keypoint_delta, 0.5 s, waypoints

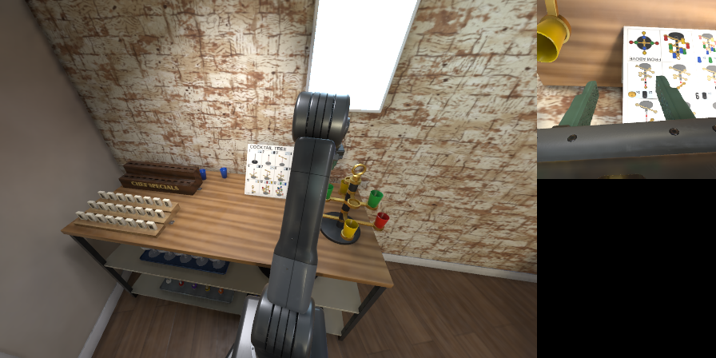R 266 450 729, 0 96 26, -100 0 3, 65. Base. Head 9 36. Camera 1487, 0 58 81, 100 0 0

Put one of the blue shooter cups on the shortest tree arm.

R481554503497501497497501489 B500500500
